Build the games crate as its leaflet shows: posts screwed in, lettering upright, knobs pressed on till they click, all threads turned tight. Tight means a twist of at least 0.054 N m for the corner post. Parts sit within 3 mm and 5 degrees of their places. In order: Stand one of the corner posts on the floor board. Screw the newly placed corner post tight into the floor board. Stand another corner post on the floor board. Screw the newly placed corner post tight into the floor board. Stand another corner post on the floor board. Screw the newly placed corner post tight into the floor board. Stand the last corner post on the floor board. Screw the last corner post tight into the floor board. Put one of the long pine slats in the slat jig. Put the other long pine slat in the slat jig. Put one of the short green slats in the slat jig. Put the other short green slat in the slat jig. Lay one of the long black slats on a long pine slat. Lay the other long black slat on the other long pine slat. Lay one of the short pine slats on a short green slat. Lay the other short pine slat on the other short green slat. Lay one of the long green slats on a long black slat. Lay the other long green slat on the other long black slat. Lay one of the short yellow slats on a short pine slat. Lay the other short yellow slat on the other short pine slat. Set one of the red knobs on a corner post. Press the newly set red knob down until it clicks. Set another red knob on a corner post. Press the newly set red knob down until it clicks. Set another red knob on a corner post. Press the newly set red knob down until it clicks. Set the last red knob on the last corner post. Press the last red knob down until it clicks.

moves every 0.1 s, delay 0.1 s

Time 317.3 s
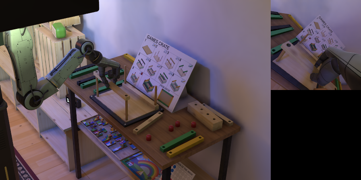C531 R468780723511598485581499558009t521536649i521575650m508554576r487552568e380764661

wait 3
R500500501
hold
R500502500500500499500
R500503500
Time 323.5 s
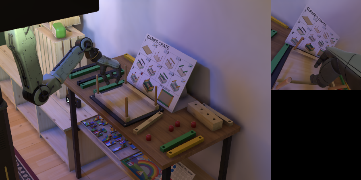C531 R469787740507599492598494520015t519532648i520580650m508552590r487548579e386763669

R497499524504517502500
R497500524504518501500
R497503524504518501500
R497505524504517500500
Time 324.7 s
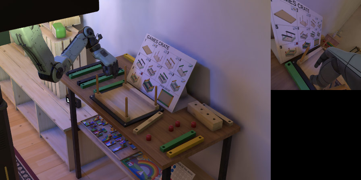C531 R465795770507600507580498440017t519530648i520581650m508553590r487548579e398753702

R498522515504517498500
R498521513504516498500
R498518510503512498500
R499513507502508499500
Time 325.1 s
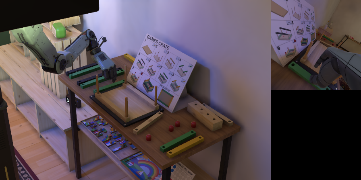C531 R464805777513599509563499422017t519530648i520581650m508553590r487548579e401747712

R499507503501504500500
hold
hold
hold
R499509500500501500500
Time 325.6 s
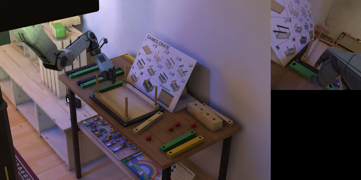C531 R464807778514598510558500419017t519530648i520581650m508553590r487548579e402745715

R498516501
R498517501
R499515500
R499510501
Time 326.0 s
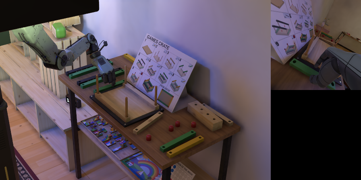C531 R463812778514598509558499418017t519530648i520581650m508553590r487548579e402744716

R498504503
R497502505
R496502507
R494502508
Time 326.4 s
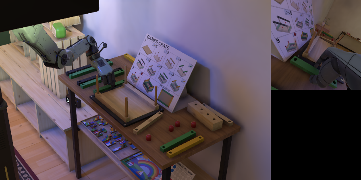C531 R462814779515598509558499418017t519530648i520582650m508553590r487548579e402743718

R494502508
R496503506
R498505503
R500506501
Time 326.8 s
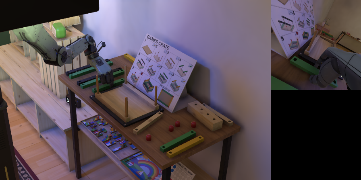C531 R460815782514598509558499418017t519530648i520582650m508553590r487548579e401741721

R501506499
R501504499
hold
hold
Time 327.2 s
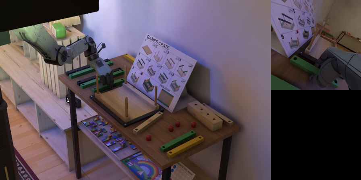C531 R460817782514598510558500418017t519530648i520582650m508553590r487548579e402741721

Rt500502500i500499500
Rt500505500i501496500
hold
Rt500504500i500496500
Rt500503500i500496500
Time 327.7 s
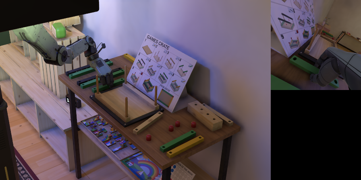C531 R460817782514598510558500418011t520535649i521578650m508553590r487548579e402741721

Rt500499500i499500500
Rt500507498i501492498m500500498r500500499
Rt501516495i502484495m500499496r500500496
Rt502522493i504479493
Rm500500496r500500496
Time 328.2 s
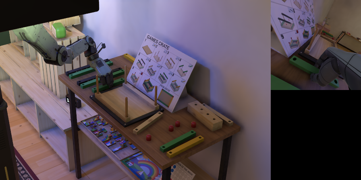C531 R460817782514599510558500418008t519537648i521576650m508552587r487548577e402741721

Rt502521494i503479493m500500496r500500497
Rm500500496r500500497
Ri503479493m500500496r500501497
R500499500m500500496r500501497
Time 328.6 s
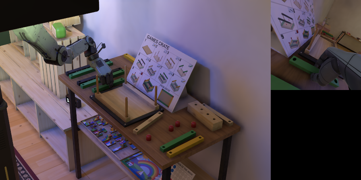C531 R460817782514598510558500418007t519537648i521576650m508552582r487548573e402741721

R500490500
R501478501t503521493m500500497r500501497
R504464501500498500500
R508454499500496501500m500501498r500501498
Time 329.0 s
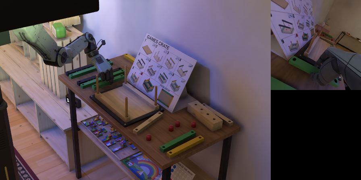C531 R460809782514598510558500419007t519537648i521576650m508552578r487550569e401742720

R512451496500493501500
R515451493499489501500m500502499r500502499
R519453487498486501500
R523455482498485501500
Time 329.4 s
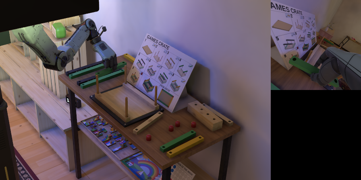C531 R466787780511599511569501427008t519537648i521576650m508554576r487552567e402745715

R526459476499486501500
R529465471499487500500
R531471467499490500500
R531477463499493500500
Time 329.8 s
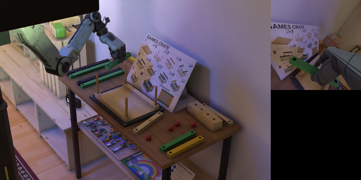C531 R477769769507599512582501443009t519537648i521576650m508554576r487552567e405748708

R531483460
R531488457499502499500
R530493455500507499500
R528498454501510499500
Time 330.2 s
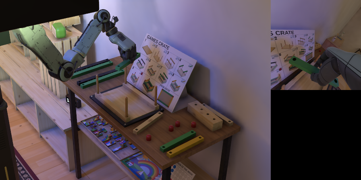C531 R491762750507599512583501444009t519537648i521576650m508554576r487552567e411750701

R526503453501513499500
R524508452500515499500
R521512452500515498500
R517516452500514498500
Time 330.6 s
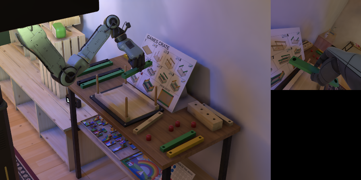C531 R502764729510599512570501429009t519537648i521576650m508554576r487552567e415751693

R513518453500511499500
R509520456500508499500
R505517467500505499500
R502513478
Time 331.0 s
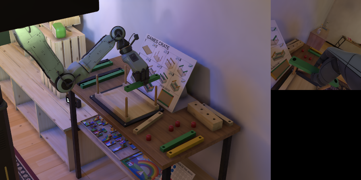C531 R507771709513598511559501419009t519537648i521576650m508554576r487552567e414755684

R501507490
R500503498
hold
hold
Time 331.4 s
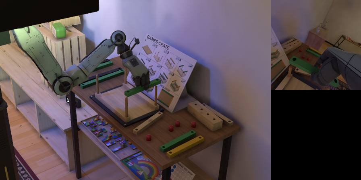C531 R508774705514598511559501419009t519537648i521576650m508554576r487552567e412756681

R497504504499502499500
R495507509498503498500
R496510509498503499500
R497510506
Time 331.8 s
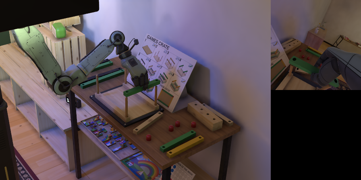C531 R506775708516598508556498417009t519537648i521576650m508554576r487552567e411756682

R499507502500501500500
hold
hold
hold
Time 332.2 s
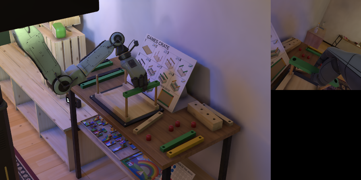C531 R506778708516598508555498416009t519537648i521576650m508554576r487552567e411756682

R499502501
R499503501
R500504500
R500504500
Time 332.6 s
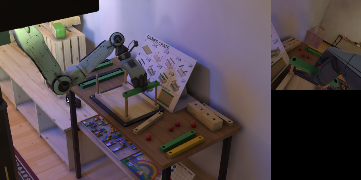C531 R506778709516598508555498416009t519537648i521576650m508554576r487552567e411756682

R500506500t504521494
R500507500
R500505500
hold
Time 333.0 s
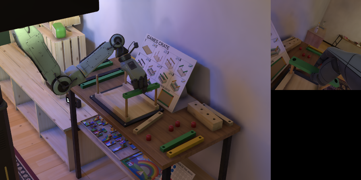C531 R506780709516598508555498416009t520537648i521576650m508554576r487552567e410757682

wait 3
R500500500
hold
R500502500
R500503500501500499500
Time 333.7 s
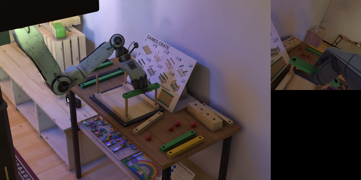C531 R506780709516598508555498416009t520537648i521576650m508554576r487552567e410757682

R500503499
R500502499501500499500
R500502500
hold
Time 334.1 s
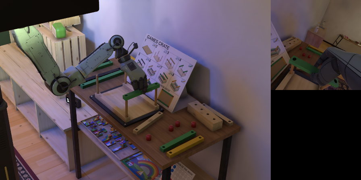C531 R506781708517598509555498417009t520537648i521576650m508554576r487552567e409757681

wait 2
R500502500
R500504500499500501500
R500506500499500502500
R501506500
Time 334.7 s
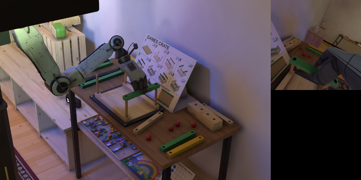C531 R506782708516598509555498417009t520537648i521576650m508554576r487552567e409757681

R501506500499500501500
R500506500
R500506500499500501500
R500507500
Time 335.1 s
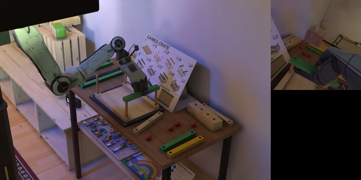C531 R506784709515599507555498417009t520537648i521576650m508554576r487552567e410757681

R500507500
R500507500
R500506500
R500506500
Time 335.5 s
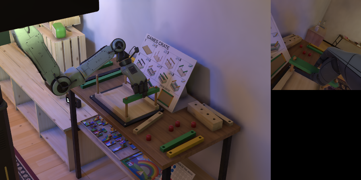C531 R506787709514599507555498417009t520537648i521576650m508554576r487552567e409757681

R500507500
R500507500
R500506500
R500506500
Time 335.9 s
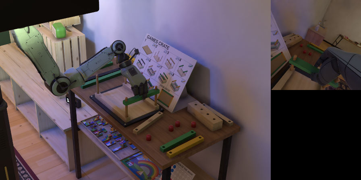C531 R506789709514599507555498417009t520537648i521576650m508554576r487552567e409757681

R500507500
R500507500
R500506500
R500506500
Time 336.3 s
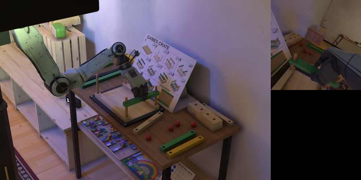C531 R506792709514599507555498417009t520537648i521576650m508554576r487552567e408757680

R500507499
R500507499
R500506500
R500506500
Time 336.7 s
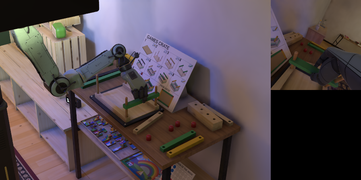C531 R506794708514599507555498417009t520537648i521576650m508554576r487552567e408758680

R500507500
R500507500
R500506500
R500506500
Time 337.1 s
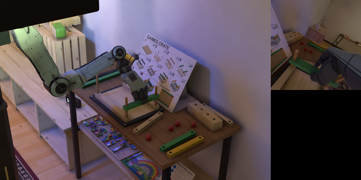C531 R506797709514599507555498417009t520537648i521576650m508554576r487552567e408758680

R500507500
R500507500
R500506500
R500506500
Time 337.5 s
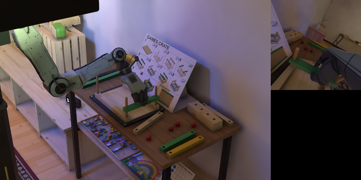C531 R506799709514599507555498417009t520537648i521576650m508554576r487552567e407758680

R500507500
R500507500
R500506500
R500506500
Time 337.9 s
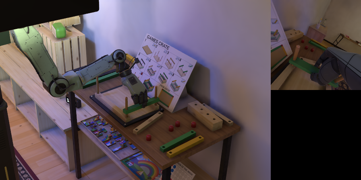C531 R506802709514599507555498417009t520537648i521576650m508554576r487552567e407758679

R500506500
R500507500
R500507500
R500506500
